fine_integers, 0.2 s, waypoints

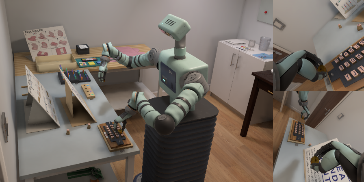R 402 -305 232, 0 -1 -100, 67 74 -1, 18, tips 12 22 105, 19 54 105, 5 53 105. L 421 103 108, 0 0 -100, -98 -18 0, 18, tips 13 -23 105, 21 -53 105, 5 -54 105. Base. Camera 849 1286 970, -36 -82 -44, -93 37 5
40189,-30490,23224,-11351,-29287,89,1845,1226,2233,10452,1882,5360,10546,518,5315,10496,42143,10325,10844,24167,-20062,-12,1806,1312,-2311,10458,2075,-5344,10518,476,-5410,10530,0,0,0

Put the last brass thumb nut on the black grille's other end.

39627,-24277,20974,-3534,-31181,-60,323,1387,3913,9963,1807,4285,10201,506,4686,10247,42180,10322,10862,24161,-20061,-10,328,1427,-3901,10018,1911,-4498,10246,464,-4693,10274,-3,3,0
